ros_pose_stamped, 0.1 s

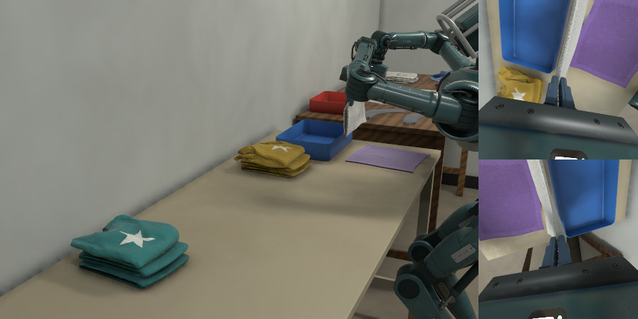R 458 -209 224, 23 6 -97, 97 0 23, 4. L 457 -1 224, 24 -6 -97, -97 0 -24, 4. Base. Camera -108 2088 676, 41 -86 -30, -90 -44 0
right_pose: {position: {x: 0.4575, y: -0.2092, z: 0.2236}, orientation: {x: 0.698, y: 0.706, z: 0.101, w: 0.061}}
right_gripper: {position: 0.0041}
left_pose: {position: {x: 0.4568, y: -0.0007, z: 0.2237}, orientation: {x: -0.700, y: 0.703, z: -0.105, w: 0.065}}
left_gripper: {position: 0.0042}
base: {forward: 0.0000, left: 0.0000, turn_left: 0.000}

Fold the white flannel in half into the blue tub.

right_pose: {position: {x: 0.4796, y: -0.2099, z: 0.2249}, orientation: {x: 0.697, y: 0.706, z: 0.109, w: 0.071}}
right_gripper: {position: 0.0000}
left_pose: {position: {x: 0.4790, y: -0.0020, z: 0.2253}, orientation: {x: -0.699, y: 0.702, z: -0.111, w: 0.072}}
left_gripper: {position: 0.0000}
base: {forward: 0.0000, left: 0.0003, turn_left: 0.000}
